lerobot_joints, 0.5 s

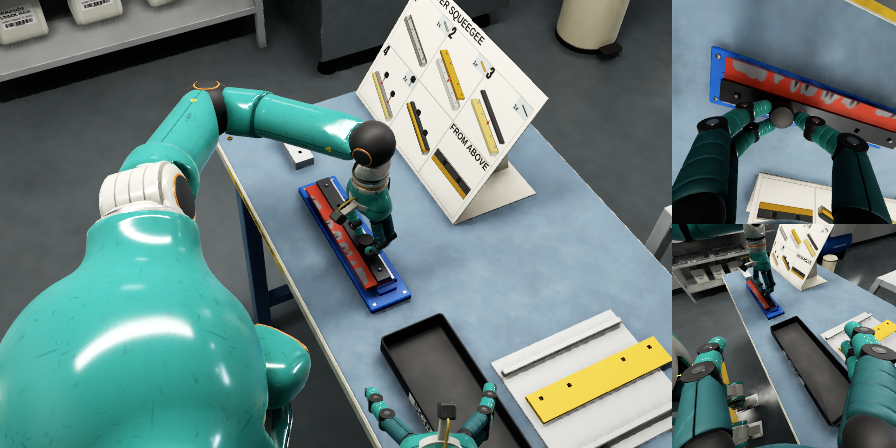R joints 30 31 -3 143 76 -82 80, 335 -46 242, 24 86 -45, 96 -26 2, 126, tips 0 -75 146, 12 74 147, -12 74 147. L joints 28 70 -17 121 -106 100 161, 360 352 73, 0 1 -100, -46 89 1, 21, tips 0 19 145, 12 -21 146, -12 -17 146. Torso joints 472. Base. Camera 114 -440 1120, 15 62 -77, 97 -23 1
{"right_j1.pos": 29.6, "right_j2.pos": 31.5, "right_j3.pos": -3.1, "right_j4.pos": 143.0, "right_j5.pos": 76.3, "right_j6.pos": -82.0, "right_j7.pos": 79.8, "right_grip.pos": 100, "right_thumb_x.pos": 0.0, "right_thumb_y.pos": -74.9, "right_thumb_z.pos": 145.6, "right_index_x.pos": 11.5, "right_index_y.pos": 73.6, "right_index_z.pos": 146.7, "right_middle_x.pos": -11.5, "right_middle_y.pos": 73.6, "right_middle_z.pos": 146.7, "left_j1.pos": 28.2, "left_j2.pos": 70.3, "left_j3.pos": -16.8, "left_j4.pos": 120.9, "left_j5.pos": -106.4, "left_j6.pos": 100.0, "left_j7.pos": 161.0, "left_grip.pos": 17, "left_thumb_x.pos": 0.0, "left_thumb_y.pos": 19.4, "left_thumb_z.pos": 144.9, "left_index_x.pos": 11.5, "left_index_y.pos": -21.3, "left_index_z.pos": 146.4, "left_middle_x.pos": -11.5, "left_middle_y.pos": -16.8, "left_middle_z.pos": 145.6, "t1.pos": 472.2, "forward.pos": 0.0, "left.pos": 0.0, "turn_left.pos": 0.0}

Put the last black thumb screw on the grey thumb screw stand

{"right_j1.pos": 29.5, "right_j2.pos": 31.5, "right_j3.pos": -3.2, "right_j4.pos": 143.0, "right_j5.pos": 76.3, "right_j6.pos": -81.9, "right_j7.pos": 79.8, "right_grip.pos": 100, "right_thumb_x.pos": 0.0, "right_thumb_y.pos": -74.9, "right_thumb_z.pos": 145.6, "right_index_x.pos": 11.5, "right_index_y.pos": 73.6, "right_index_z.pos": 146.8, "right_middle_x.pos": -11.5, "right_middle_y.pos": 73.6, "right_middle_z.pos": 146.8, "left_j1.pos": 30.7, "left_j2.pos": 74.1, "left_j3.pos": -21.7, "left_j4.pos": 120.9, "left_j5.pos": -104.0, "left_j6.pos": 95.6, "left_j7.pos": 100.4, "left_grip.pos": 20, "left_thumb_x.pos": 0.0, "left_thumb_y.pos": 21.4, "left_thumb_z.pos": 144.9, "left_index_x.pos": 11.5, "left_index_y.pos": -21.2, "left_index_z.pos": 146.4, "left_middle_x.pos": -11.5, "left_middle_y.pos": -19.2, "left_middle_z.pos": 145.5, "t1.pos": 472.6, "forward.pos": 0.0, "left.pos": 0.0, "turn_left.pos": 0.0}
